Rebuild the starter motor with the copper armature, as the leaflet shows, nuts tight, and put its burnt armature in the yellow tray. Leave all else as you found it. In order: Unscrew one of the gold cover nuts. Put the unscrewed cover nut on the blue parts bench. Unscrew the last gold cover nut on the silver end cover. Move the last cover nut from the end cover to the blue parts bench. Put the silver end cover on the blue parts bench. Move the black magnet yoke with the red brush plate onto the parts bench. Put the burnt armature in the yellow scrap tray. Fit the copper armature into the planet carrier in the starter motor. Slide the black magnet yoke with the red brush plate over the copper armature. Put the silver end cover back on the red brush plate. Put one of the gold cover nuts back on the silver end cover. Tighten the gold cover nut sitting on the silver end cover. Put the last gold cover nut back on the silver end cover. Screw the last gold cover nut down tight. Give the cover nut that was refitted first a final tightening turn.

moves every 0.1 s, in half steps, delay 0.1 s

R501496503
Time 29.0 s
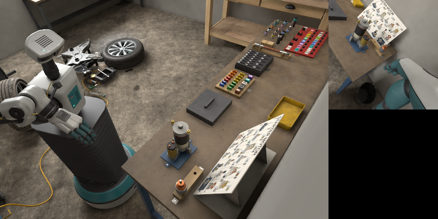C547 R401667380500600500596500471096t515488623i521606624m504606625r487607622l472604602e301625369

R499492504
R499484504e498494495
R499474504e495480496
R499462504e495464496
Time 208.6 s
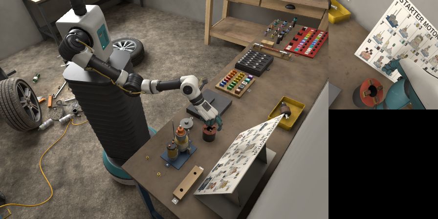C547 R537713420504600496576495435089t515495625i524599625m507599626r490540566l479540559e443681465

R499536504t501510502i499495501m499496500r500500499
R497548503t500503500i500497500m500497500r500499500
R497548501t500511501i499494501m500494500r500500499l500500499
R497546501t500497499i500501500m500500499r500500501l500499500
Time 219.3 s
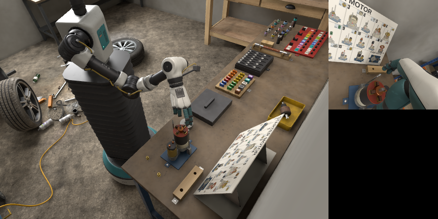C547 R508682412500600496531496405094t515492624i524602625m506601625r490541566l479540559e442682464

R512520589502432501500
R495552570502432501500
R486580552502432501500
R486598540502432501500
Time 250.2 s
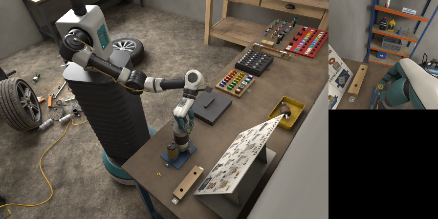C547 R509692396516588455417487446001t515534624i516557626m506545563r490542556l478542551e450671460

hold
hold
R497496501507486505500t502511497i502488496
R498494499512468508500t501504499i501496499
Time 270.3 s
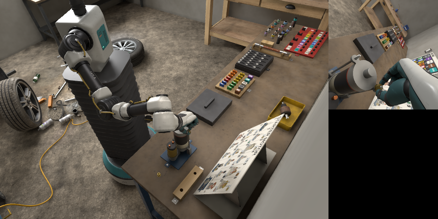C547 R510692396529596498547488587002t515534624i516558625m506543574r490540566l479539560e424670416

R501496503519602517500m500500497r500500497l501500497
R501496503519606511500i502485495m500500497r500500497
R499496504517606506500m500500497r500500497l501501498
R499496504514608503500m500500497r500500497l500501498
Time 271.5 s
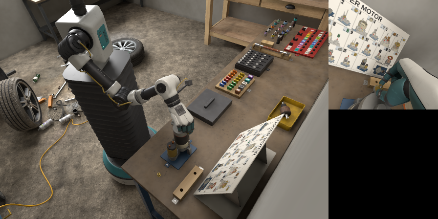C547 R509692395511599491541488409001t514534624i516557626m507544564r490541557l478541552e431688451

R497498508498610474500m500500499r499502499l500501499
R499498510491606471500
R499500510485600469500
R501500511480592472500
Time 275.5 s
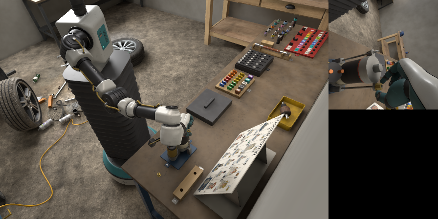C547 R509692395548586517487487598009t515530624i515564625m506544574r490541566l478539560e434657415

hold
Rt500503500i500497500
R499496504499502502500t500504500i501495500
R497496503499504502500t500504500
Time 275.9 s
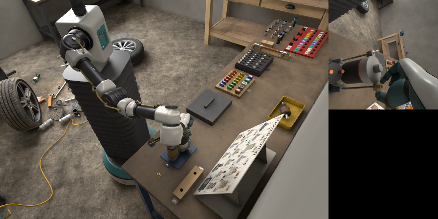C547 R509692395548586517487488598006t515532624i515563625m506544574r490541566l478539560e434657415

R496496505499506502500t500504500i501495500
R496496505499510502500t500504500i499500500
R499496504500518506500t500502499i500497499
R500496506501540515500t501507497i501492497m500500498r500500498l501500498
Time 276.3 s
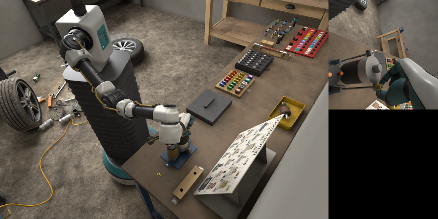C547 R509692395547587514494488599003t515534625i516560626m506544574r490541566l478539560e432660415

R501494509503564522500t502512496i502486495m500500497r500500497
R501494509506582525500t502513496i502486495m500500497r500500497l501500497
R502494507509592522500m500500497r500500497
R502494505512598519500m500500497r500500497l501500498
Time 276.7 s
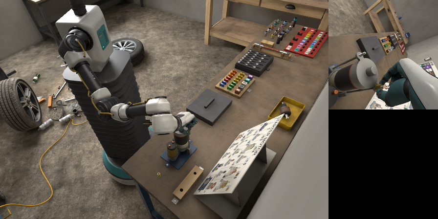C547 R509692396534594496543488589001t514535624i516558625m506544571r490540563l479539557e423670415

R502496505514600515500m500500497r500500497l500500498
R502496505514602509500m500500497r500500497l500500498
R501496504511600504500
R501496504508598501500m500500497r500501497l500501498
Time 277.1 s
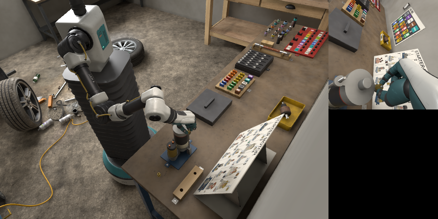C547 R509692395518597486592488536001t514535624i516558625m506544567r490540560l479539554e415681420

R502496505504596501500
R502496505499594502500m500500497r500501498l500501498
R502496505497590501500
R502496505495590502500t503513496m500501498r500501498l500501499
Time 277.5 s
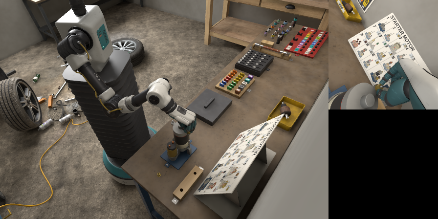C547 R509692395506598481594488469001t514535624i516558625m506545564r490541557l478541552e421689437

R503498503496594505500
R503498503499600504500
R501496503500608500500
R502496501500612494500
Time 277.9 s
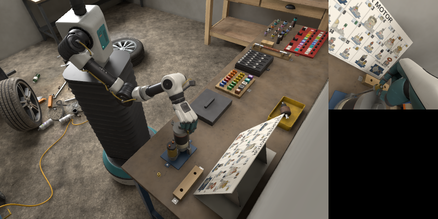C547 R509693396491598481552488415002t514535624i516558625m506546563r490542556l478541551e435686453

R500496500502614488500
R497496501500612483500
R497496503494606481500
R497496503491590482500t505514495i502489496r499501500
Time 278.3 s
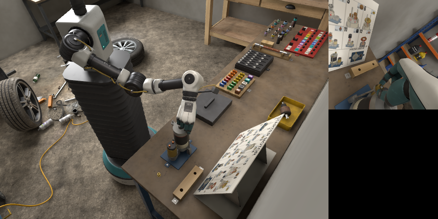C547 R510693396490599490472488405002t513535624i516558625m506546563r490542556l478541551e449671455

R497496503495548490500
hold
R497496503502502501500
hold
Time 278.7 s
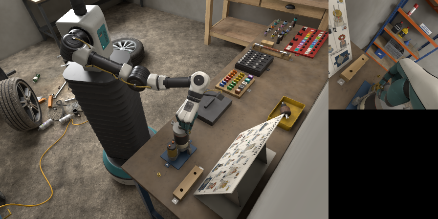C547 R509693396493599489444487418001t514535624i516558625m506546563r490543556l478541551e454661454

R499484502502496501500t503508498i501493498
R497458501500488500500t500501500i500499500
R489442496500478500500t499498500i500502500
R467454484500466500500t499493500i499508500m500500501r500500501l500500501
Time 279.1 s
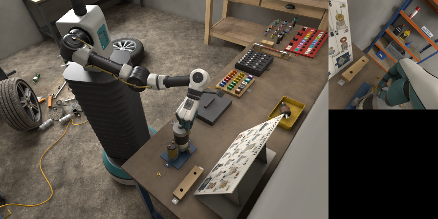C547 R510687395494599489449488415000t515537624i516556625m506545563r490543556l478541551e454662454

R450470472500458500500t500492500i499509500m500498504r500499502
R439486462500452500500m500497506r500498506l501498505
R431502455500446500500t501497501m500500505r500499504l501499504
R425522453499440502500m500500503
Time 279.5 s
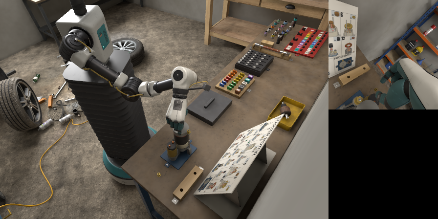C547 R499683388498599489478488403010t514529624i516565625m506543568r490541560l478540555e445674450

R427542454499436502500m500500502r500500502l500500502
R433560456500434500500m500500502
R441572463498432499500m500500502r500500502l500500502
R448580467498432499500m500500502r500500502
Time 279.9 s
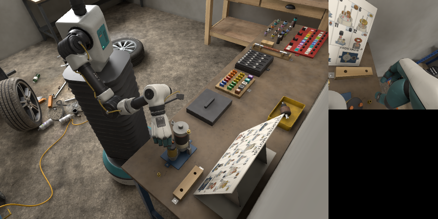C547 R485694378503599488525488404012t515527625i515566625m507543570r490541563l478540557e419690437

R456590474500432500500m500500502r500500502
R463594479503434499500m500500502
R467600480503432499500m500500502r500500501l501499501
R470590481503438499500r500499501
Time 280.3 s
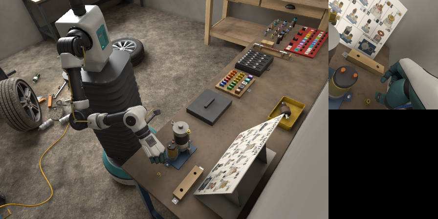C547 R476714372507599491569488428012t515527625i515566625m507543573r490541565l478540558e384689420

R474574483501450498500
R482554485501464498500
R492526493
R498506499
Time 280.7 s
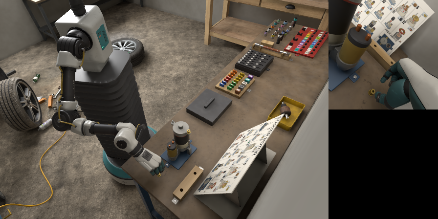C547 R471728369510599494588488455012t515527625i515566625m507543574r490540566l479539559e370681412

R500498500500500500500
R500498500
hold
R502504501500498500500t501502499i500501500
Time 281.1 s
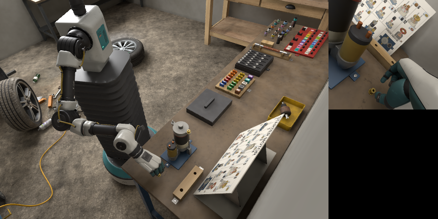C547 R471729368510599494589488455012t515527625i515566625m507543574r490540566l479539559e370681412

R504522501500492500500t501507498i500496499m500500499r500500499
R504536501500490500500t500501500i499501501m500500501r501500500
R502542501t500505499i500496499m500501500r500500499
R502532501t500509498i501492498m500500497r500500497l500500497
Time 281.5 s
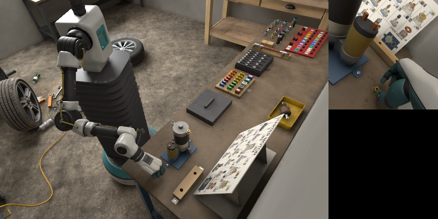C547 R471735368511599495591488459008t515531624i515566625m507543574r490540565l479539559e371683414

R501516503t500499500i500499500m499500500r500500501l500500501
Rt500502500i500497500m499500500r500501500l501500500
Rt500493502i500503502m500500502r500500502l500500502
Rt500495501i500502501
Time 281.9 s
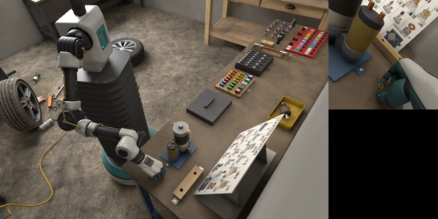C547 R472738368511599495591488459004t515534624i516562625m506543573r490540565l479539559e373685416

hold
hold
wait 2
Rt500505500i500494500
hold
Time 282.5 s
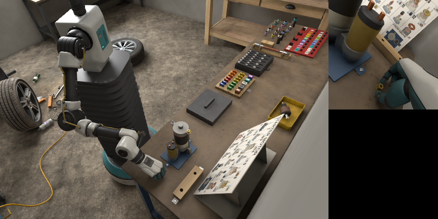C547 R472738368511599495591488459009t515529624i516564626m507543574r490540566l478539560e373685416

Ri500494500
Rt500504500i501494500
Rt500503499i501495498
Rt501508497i502490496m500500498r500501498l501500498
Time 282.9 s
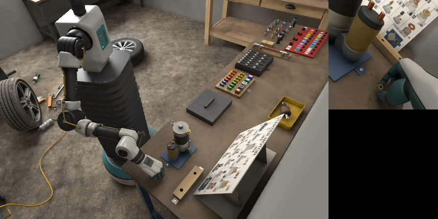C547 R472738368511599495591488459002t515533625i516558626m507543574r490540566l478539560e373685416

Rt501514495i502486494m500500497r500500497
Rm500500497r500500497l501500497
Rm500500497r500500497
Rt502514496m500500497r500500497l501500497
